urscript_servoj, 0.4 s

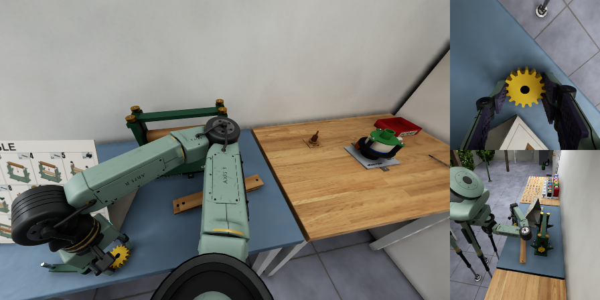R joints 16 95 -79 140 -78 93 -100, 404 250 20, 0 0 -100, -70 71 0, 48. Torso joints 599. Base. Camera 237 -15 514, 72 -13 -68, -18 -98 0
servoj([0.2806, 1.6595, -1.3713, 2.4381, -1.3612, 1.6279, -1.7498])
rq_move(153)
set_torso([0.599])
set_base([0.000, 0.000, 0.0000])

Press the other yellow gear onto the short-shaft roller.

servoj([0.2796, 1.6597, -1.3712, 2.4385, -1.3604, 1.6281, -1.7488])
rq_move(174)
set_base([0.000, 0.000, -0.0004])
